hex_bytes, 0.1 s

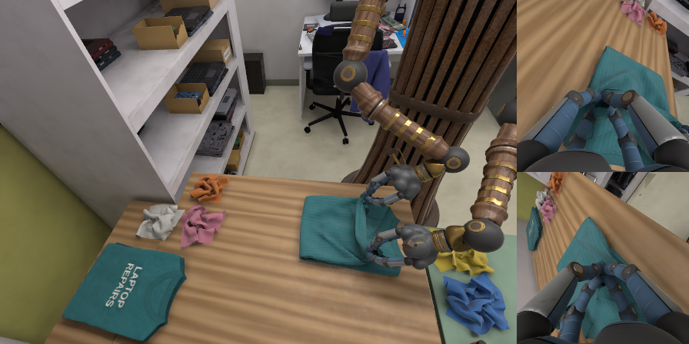R 321 827 578, -73 67 7, 64 72 -28, 5, tips 0 -10 179, 12 5 180, -2 14 176, -15 -1 172. L 273 826 363, -76 63 18, -51 -74 44, 5, tips 0 9 179, 14 -3 180, -1 -15 175, -15 -1 179. Base. Camera 1699, -8 74 66, 99 11 0

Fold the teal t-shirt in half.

80C85C8098447EF80BFFF8008008008008008008008008008008008007E17AC7FD7C681780AFFF800800800800800800800800800800800800800800800
